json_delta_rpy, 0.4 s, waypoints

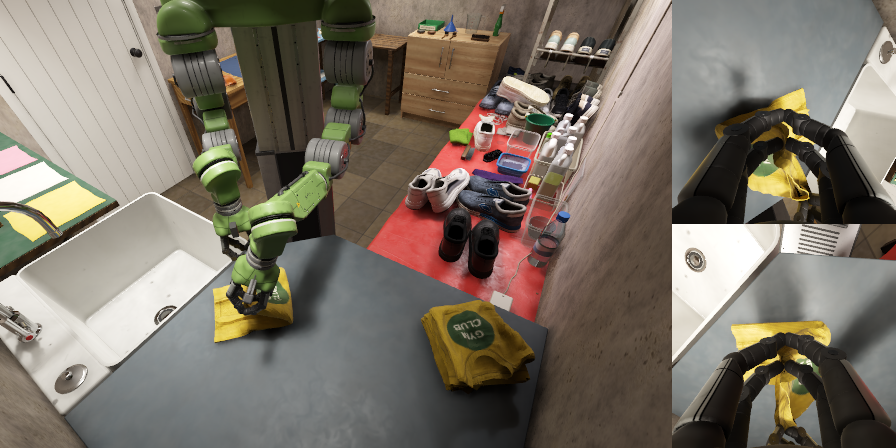R 417 -124 996, 1 -2 -100, -21 98 -2, 0, tips 19 -3 147, 18 6 148, -18 8 148, -18 -8 147. L 576 -99 995, 4 -40 -92, -18 -90 39, 0, tips 18 4 147, 18 -5 148, -18 -8 145, -18 8 145. Base. Camera 998 98 1621, -72 3 -69, 8 100 -5

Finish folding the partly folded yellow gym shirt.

{"right": {"position": {"x": 10.2, "y": -48.5, "z": -17.3}, "rotation": {"roll": 0.5, "pitch": 0.4, "yaw": -0.3}, "thumb": {"thumb_x": -0.1, "thumb_y": 27.6, "thumb_z": -18.3}, "index": {"index_x": 0.0, "index_y": -41.1, "index_z": -30.0}, "middle": {"middle_x": 0.0, "middle_y": -41.2, "middle_z": -29.8}, "ring": {"ring_x": 0.0, "ring_y": 40.6, "ring_z": -27.9}}, "left": {"position": {"x": 10.3, "y": -48.3, "z": -18.5}, "rotation": {"roll": 2.1, "pitch": -1.6, "yaw": 0.2}, "thumb": {"thumb_x": 0.0, "thumb_y": -27.5, "thumb_z": -18.0}, "index": {"index_x": 0.0, "index_y": 40.7, "index_z": -30.7}, "middle": {"middle_x": 0.0, "middle_y": 34.0, "middle_z": -22.2}, "ring": {"ring_x": 0.0, "ring_y": -35.1, "ring_z": -23.8}}, "base": {"forward": 0.1, "left": 0.0, "turn_left": 0.0}}
